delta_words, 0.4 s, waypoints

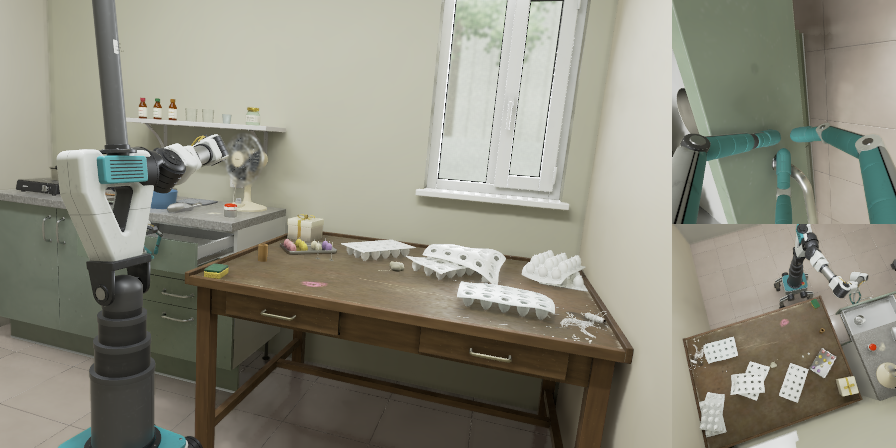R -711 504 1935, 11 81 58, -78 43 -45, 13, tips 0 -11 198, 13 7 199, -12 7 199. Base. Camera 509, 1 17 99, 100 -7 0

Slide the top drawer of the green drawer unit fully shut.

R right 39 away 114 tipaway 9 cw 3 tipleft 1 open 6t500491503i500500500m500500500 B500500500
